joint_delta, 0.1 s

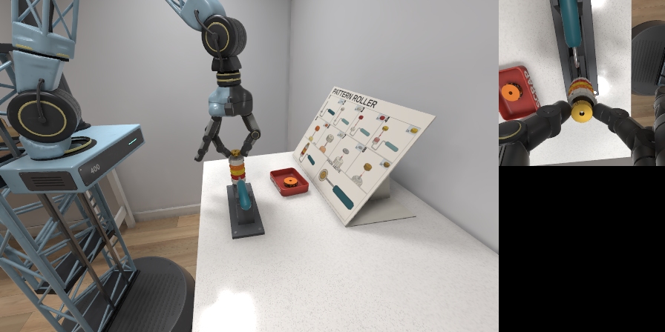R joints -32 18 -37 124 16 43 163, 567 -2 151, 0 0 -100, -100 -3 0, 25, tips 0 -25 176, 30 100 175, 0 23 178, -30 95 176. Torso joints 545. Base. Camera 649 -580 404, -7 88 -47, 100 5 -6

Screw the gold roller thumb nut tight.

R540492549499475496305507t500495500i500507496m500505500r500507497
